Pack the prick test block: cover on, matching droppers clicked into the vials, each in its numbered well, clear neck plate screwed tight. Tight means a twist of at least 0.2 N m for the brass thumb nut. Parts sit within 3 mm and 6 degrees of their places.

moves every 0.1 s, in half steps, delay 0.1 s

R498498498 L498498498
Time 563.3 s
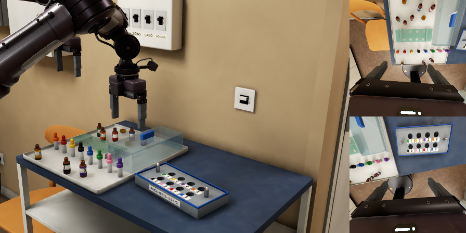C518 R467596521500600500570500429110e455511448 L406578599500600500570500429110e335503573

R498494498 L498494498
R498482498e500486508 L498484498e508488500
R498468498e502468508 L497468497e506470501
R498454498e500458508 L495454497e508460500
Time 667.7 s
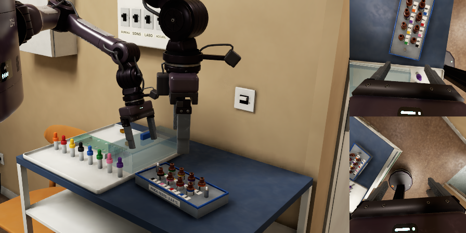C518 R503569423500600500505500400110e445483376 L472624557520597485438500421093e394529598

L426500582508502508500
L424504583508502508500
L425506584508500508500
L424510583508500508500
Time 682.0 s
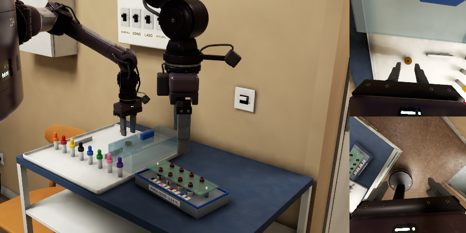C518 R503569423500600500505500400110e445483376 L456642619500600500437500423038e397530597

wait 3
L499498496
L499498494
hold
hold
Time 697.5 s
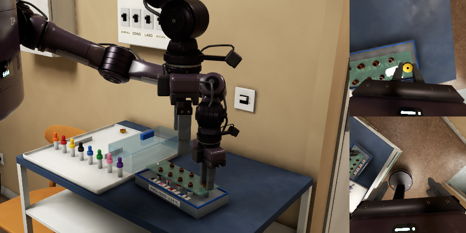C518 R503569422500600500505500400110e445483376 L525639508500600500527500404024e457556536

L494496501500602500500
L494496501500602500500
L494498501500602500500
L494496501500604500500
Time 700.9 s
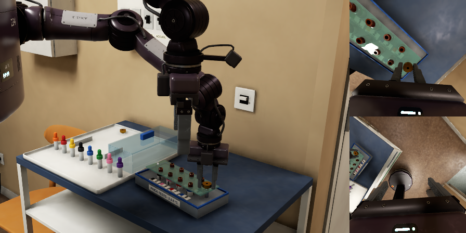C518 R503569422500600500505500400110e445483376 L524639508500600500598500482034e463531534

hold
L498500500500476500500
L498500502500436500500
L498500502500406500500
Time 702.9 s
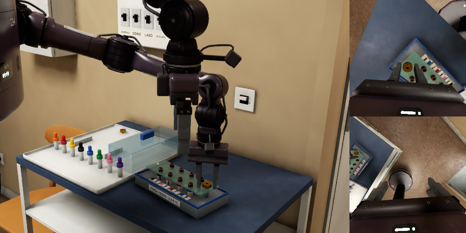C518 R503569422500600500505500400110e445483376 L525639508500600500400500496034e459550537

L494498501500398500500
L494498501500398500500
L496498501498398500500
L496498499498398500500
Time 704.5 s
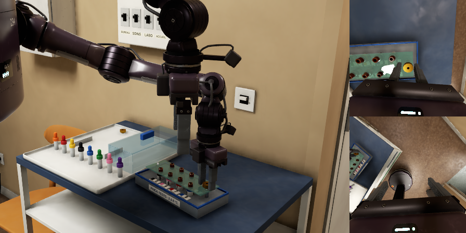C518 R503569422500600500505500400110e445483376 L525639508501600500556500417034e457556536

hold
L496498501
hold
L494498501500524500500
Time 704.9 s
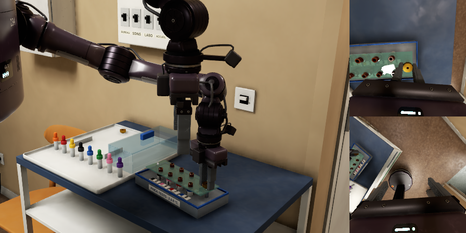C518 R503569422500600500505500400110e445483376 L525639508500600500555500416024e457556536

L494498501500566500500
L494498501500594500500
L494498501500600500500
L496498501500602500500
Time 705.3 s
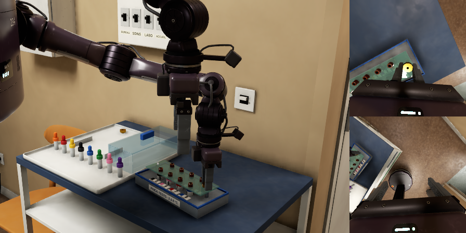C518 R503569422500600500505500400110e445483376 L525639508500600500498500400024e458554536

L496498501500602500500
L496498501500602500500
L496498501500604500500
L494498501502604500500
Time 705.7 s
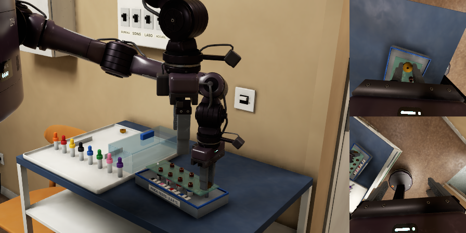C518 R503569422500600500505500400110e445483376 L525639508500600500428500431024e459552536

L494498501502602500500
L494498501500602500500
L494498501500602500500
L494498501500602498500
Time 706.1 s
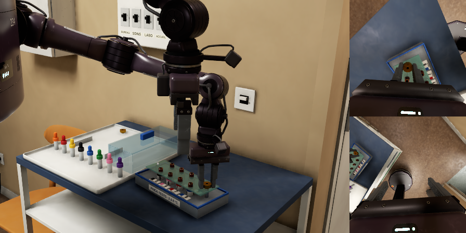C518 R503569422500600500505500400110e445483376 L525639508500600500400500502024e460549536

L494498501500602498500
L494498501502602500500
L494498501502604500500
L494498501500604500500e507480486
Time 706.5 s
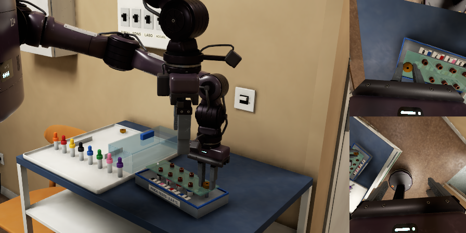C518 R503569422500600500505500400110e445483376 L525639508500600500431500572024e460547537

L494498501500602500500
L494498501500602500500
L494498501500602500500
L494498501500602500500
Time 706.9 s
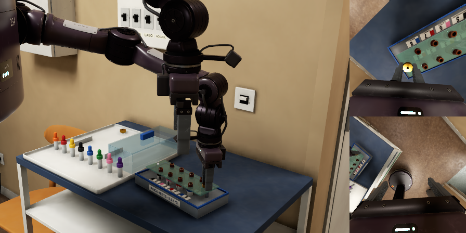C518 R503569422500600500505500400110e445483376 L525639508500600500501500600024e461542536

L494498501500604498500
L494498501500604498500
L494498501500602500500
L494498501502602500500
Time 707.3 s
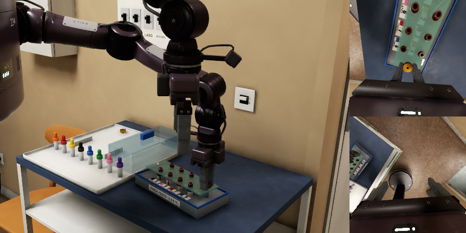C518 R503569422500600500505500400110e445483376 L525639508500600499572500569024e462538536

L494498501502602500500
L494498501502602500500
L494498501502602500500
L494498501500580500500
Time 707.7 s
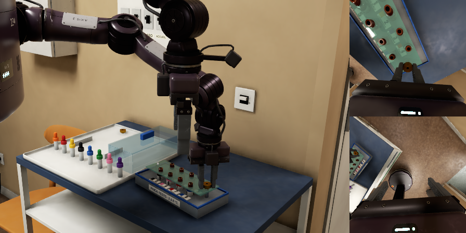C518 R503569422500600500505500400110e445483376 L525639508500600500600500491024e463533535

L494498501500538500500
hold
hold
L494498501500498500510
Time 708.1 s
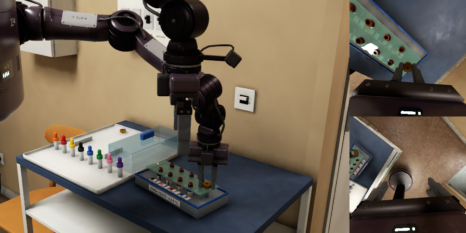C518 R503569422500600500505500400110e445483376 L525639508500600500598500481024e463532534

hold
hold
hold
L498498500500492500500
L498498500500456500500
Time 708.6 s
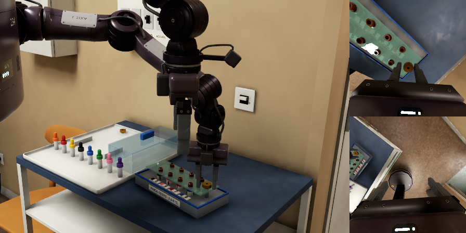C518 R503569422500600500505500400110e445483376 L524639508500600500599500484034e463532534

L498498500500418500500
L497498503500400500500
L497498503500398500500
L497498503500398500500
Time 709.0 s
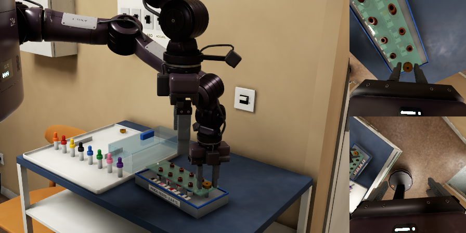C518 R503569422500600500505500400110e445483376 L525639508500600500591500542034e462537535

L494498501500396500500
L494498501500398500500
L496498501500398500500
L496500501500398500500
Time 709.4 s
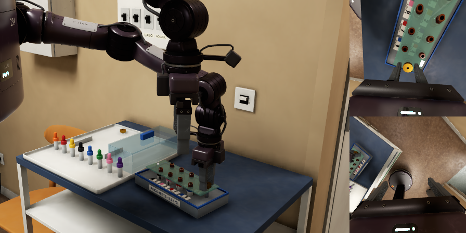C518 R503569422500600500505500400110e445483376 L525639508500600500534500594034e462541536

L496500501500398500500
L494498501500398500500
L496498501500398500500
L494498501500398500500
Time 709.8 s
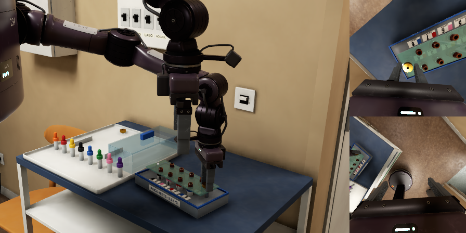C518 R503569422500600500505500400110e445483376 L525639508500600500458500591034e461545537

L494498501500398500500
L495498503500398500500
L496498501500398500500
L496498501500398500500
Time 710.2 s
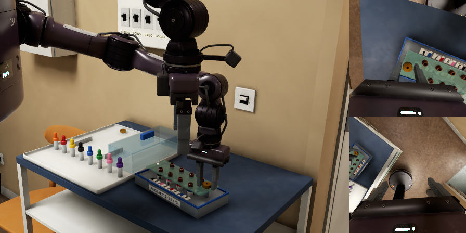C518 R503569422500600500505500400110e445483376 L525639508500600500406500534034e460549537

L496498499500398500500
L494498499500398500500
L494498501500398500500
L494500501500396500500
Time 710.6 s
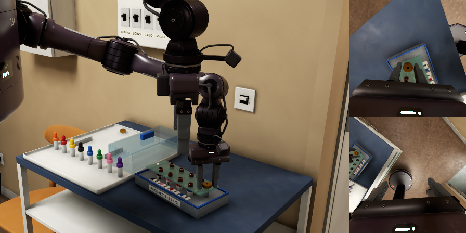C518 R503569422500600500505500400110e445483376 L525639508500600500409500458034e459552536

L496498501498398500500
L496498501498398500500
L494498499500398500500
L494498499500398500500
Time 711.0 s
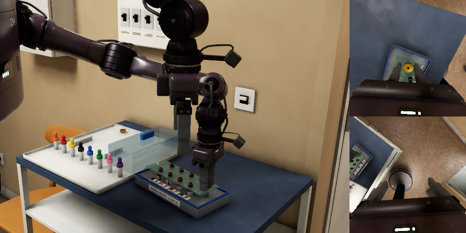C518 R503569422500600500505500400110e445483376 L525639508500600500466500406034e458555536

L494498501500398500500e502502489
L496498501500398500500
L498496500500404498500
L494498501500440500500
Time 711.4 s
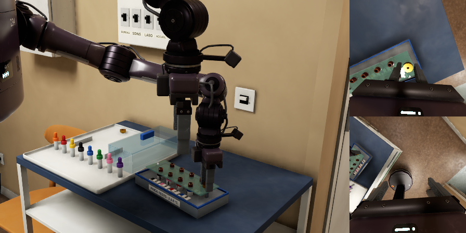C518 R503569422500600500505500400110e445483376 L525639508500600500549500413034e457556536

hold
hold
L496496501500500498466
hold
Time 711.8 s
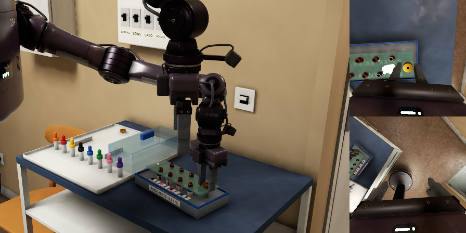C518 R503569422500600500505500400110e445483376 L525639508500600500557500418034e457557536

hold
hold
hold
hold
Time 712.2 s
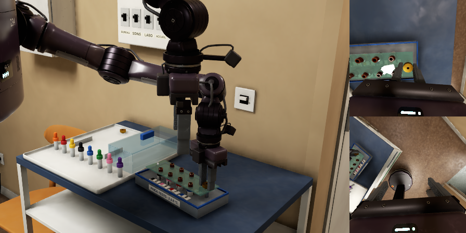C518 R503569422500600500505500400110e445483376 L525639508501600500557500418024e457557536

L494498501500508500500
L494498501500544500500
L494498501500582500500
L494498501500600500500
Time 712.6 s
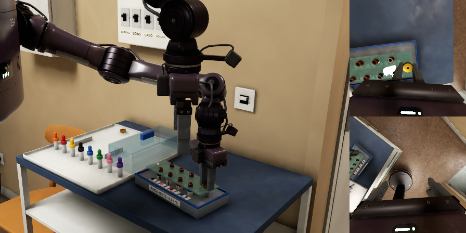C518 R503569422500600500505500400110e445483376 L525639508501600500537500407024e457556536

L494498501500604500500
L494498501500602500500
L494498501502602500500
L494498501502602500500
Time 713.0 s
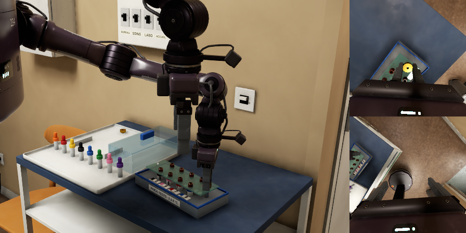C518 R503569422500600500505500400110e445483376 L525639508500600500460500408024e458554537

L494498501502602500500
L494498501502604500500
L494498501502602500500
L494498501502602500500e508480488
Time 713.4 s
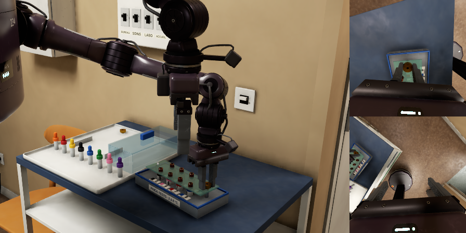C518 R503569422500600500505500400110e445483376 L525639508500600500407500464024e459551537

L494498501500602500500
L494498501500602500500
L496498501502602498500
L496498501502604498500
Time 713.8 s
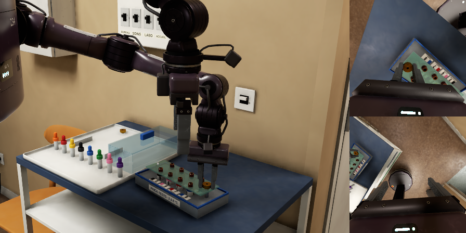C518 R503569422500600500505500400110e445483376 L525639508500600500412500548024e460547537

L496498501500604500500
L496498501500602500500
L496498501500602500500
L496498501500602500500
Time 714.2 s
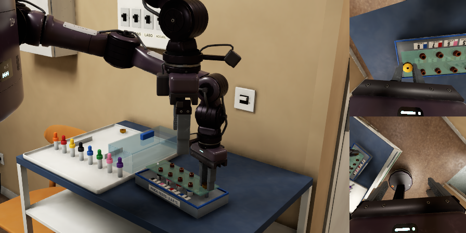C518 R503569422500600500505500400110e445483376 L525639508500600500463500593024e461544536

L496498501500602498500
L496498501500602498500
L496498501500602500500
L496498501502602500500
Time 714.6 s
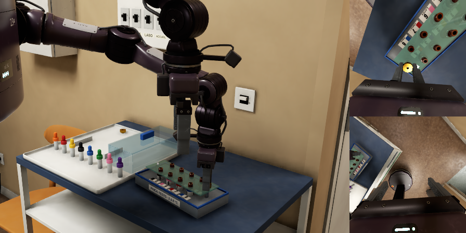C518 R503569422500600500505500400110e445483376 L525639508500600500540500592024e462540536

L496498501502604498500
L496498501500604500500
L496498501500602500500e506478480
L496498501500602500500
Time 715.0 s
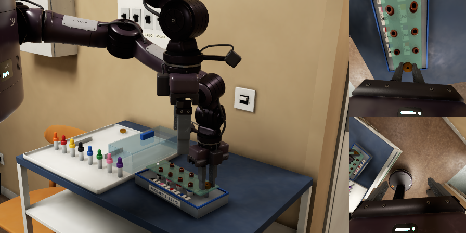C518 R503569422500600500505500400110e445483376 L525639508500600500593500536024e463535535

L496498501502594500500
L496498501500558498500
L496498501500520498500
hold
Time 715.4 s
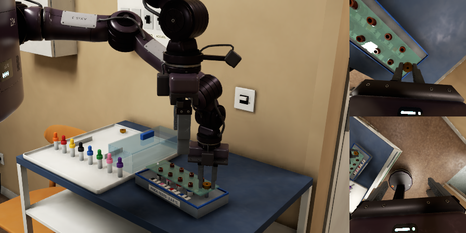C518 R503569422500600500505500400110e445483376 L525639508500600500598500482024e463532534

hold
L496498501500500500510
hold
hold
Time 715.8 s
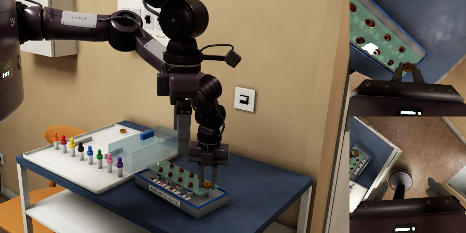C518 R503569422500600500505500400110e445483376 L525639508500600500598500481024e463532534

hold
hold
hold
L497498503500476500500
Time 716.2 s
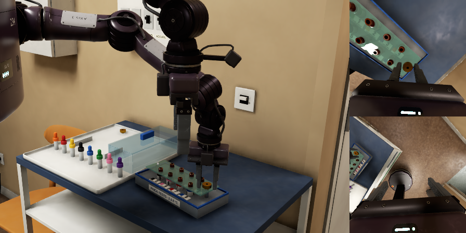C518 R503569422500600500505500400110e445483376 L525639508500600500598500482034e463532534

L496498501500434500500
L494500501500406500500
L495500503500398500500
L494498501500398500500
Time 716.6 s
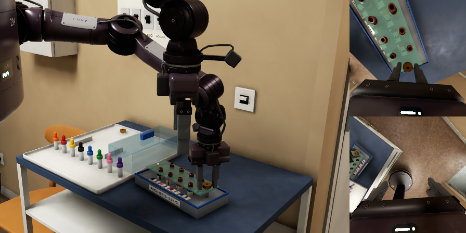C518 R503569422500600500505500400110e445483376 L525640508500600500590500543034e463536535

L496498501500398500500
L497498503500398500500
L497498503500398500500
L496498501500398500500
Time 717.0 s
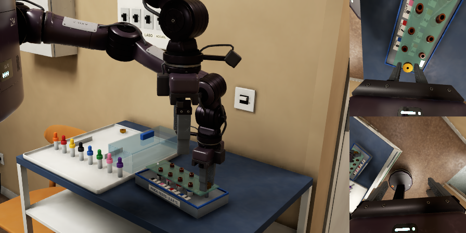C518 R503569422500600500505500400110e445483376 L525639508500600500534500594034e462541536

L494500501500398500500
L494498501500398500500
L496498501500398500500
L494498499500398500500
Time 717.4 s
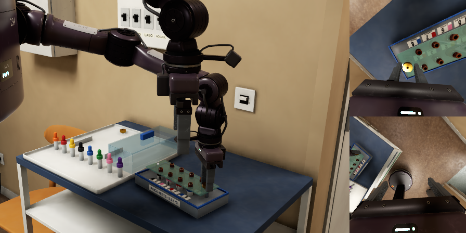C518 R503569422500600500505500400110e445483376 L525639508500600500449500586034e461545536

L494498499500398500500
L494498501500398500500
L496498501500398500500
L496500501500398500500
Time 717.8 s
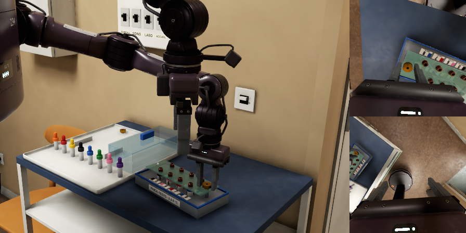C518 R503569422500600500505500400110e445483376 L525639508500600500406500534034e460548536

L496498501500398500500
L494498501500398500500
L494498501500398500500
L494498501500398500500
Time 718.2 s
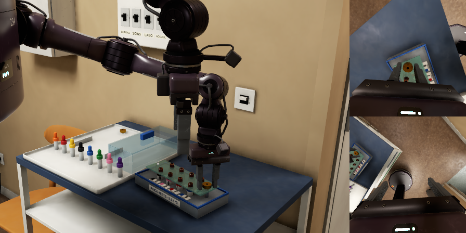C518 R503569422500600500505500400110e445483376 L525639508500600500410500457034e459551536

L494498501500398500500
L496498501500398500500
L496498499500398500500
L496498499500422500500
